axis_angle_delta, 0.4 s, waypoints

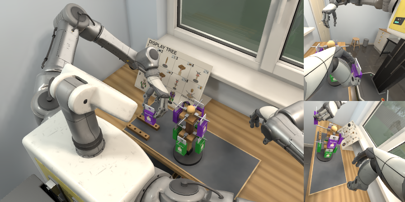R 569 -243 353, 0 -1 -100, 64 77 0, 60, tips 12 12 134, 26 89 136, 7 89 136, -11 43 71. L 448 163 294, -64 -4 -76, -8 100 1, 40, tips 14 -21 134, 25 -77 135, 7 -77 135, -11 -47 60. Base. Camera -141 -380 1192, 51 47 -72, 63 -77 -5

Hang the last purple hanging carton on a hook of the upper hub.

right position: 0.0 0.0 0.0; rotation: 0.90 -0.42 0.08 0.1; gripper: 6.1; thumb: 0.0 0.0 0.0; index: 0.0 0.0 0.0; middle: 0.0 0.0 0.0; ring: 0.0 0.0 0.0
left position: -3.0 -2.4 0.0; rotation: 0.01 0.03 -1.00 30.7; gripper: 2.6; thumb: 0.1 -1.3 -0.2; index: 0.0 0.5 -0.1; middle: 0.0 0.6 -0.1; ring: 0.0 0.0 0.0
base: 0.0 0.1 0.0
